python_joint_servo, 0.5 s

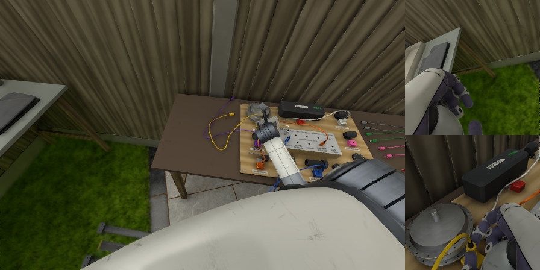R joints -11 22 12 105 -18 -61 111, 485 -505 856, 68 -4 -73, -5 -100 1, 1, tips 18 35 107, 19 58 109, 7 45 63, -10 43 56, -22 42 50. L joints -19 63 51 125 73 -92 12, 391 469 1136, 0 0 -100, -100 1 0, 10, tips 17 -29 107, 18 -65 108, 6 -43 74, -10 -40 66, -21 -40 59. Torso joints 774. Base. Head -22 55. Camera 118 -27 1475, 53 -22 -82, -38 -93 0
right.servo_j([-0.191, 0.375, 0.216, 1.839, -0.320, -1.062, 1.931])
right.gripper.move(0.001)
right.move_thumb(0.018, 0.035, 0.107)
right.move_index(0.019, 0.058, 0.109)
right.move_middle(0.007, 0.045, 0.063)
right.move_ring(-0.010, 0.043, 0.056)
right.move_little(-0.022, 0.042, 0.050)
left.servo_j([-0.326, 1.093, 0.888, 2.178, 1.279, -1.605, 0.209])
left.gripper.move(0.010)
left.move_thumb(0.017, -0.029, 0.107)
left.move_index(0.018, -0.065, 0.108)
left.move_middle(0.006, -0.043, 0.074)
left.move_ring(-0.010, -0.040, 0.066)
left.move_little(-0.021, -0.040, 0.059)
torso.move(0.774)
base.move(0.000, 0.000, 0.000)
head.move(-0.387, 0.959)

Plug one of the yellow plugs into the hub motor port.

right.servo_j([-0.184, 0.362, 0.208, 1.799, -0.347, -1.029, 1.943])
right.gripper.move(0.000)
right.move_thumb(0.020, 0.054, 0.095)
right.move_index(0.022, 0.039, 0.097)
right.move_ring(-0.010, 0.044, 0.055)
right.move_little(-0.021, 0.042, 0.050)
left.servo_j([-0.326, 1.096, 0.884, 2.178, 1.279, -1.603, 0.212])
left.move_index(0.017, -0.064, 0.108)
